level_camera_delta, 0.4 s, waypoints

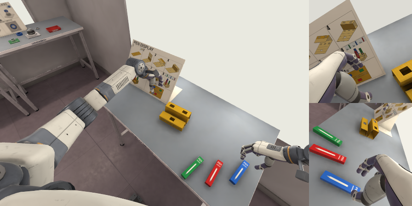R 417 624 210, -13 99 -11, -65 0 76, 43, tips 15 18 124, 24 76 126, 6 76 125, -10 40 67, -21 39 59. L 13 565 614, 15 98 -10, -57 0 -82, 64, tips 15 -7 124, 23 -86 125, 6 -86 125, -10 -40 66, -21 -40 59. Camera 1558, 0 75 66, 100 0 0

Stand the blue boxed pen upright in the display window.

R500570500500500500501t500500500i500500500r500500500l500500501 L500500500500500500501t500500500i500500500m500500500r500500500l500500500
